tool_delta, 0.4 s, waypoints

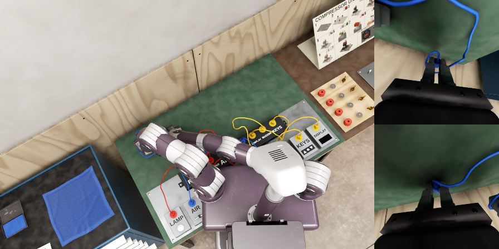R -269 1539 621, -33 82 47, -87 -8 -49, 20. L -402 1488 582, -35 79 51, -77 6 -63, 15. Base. Camera 1554, -11 91 39, 99 12 0

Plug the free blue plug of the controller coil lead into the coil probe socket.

R498500499495500503509 L500500500500500500485 B500500500
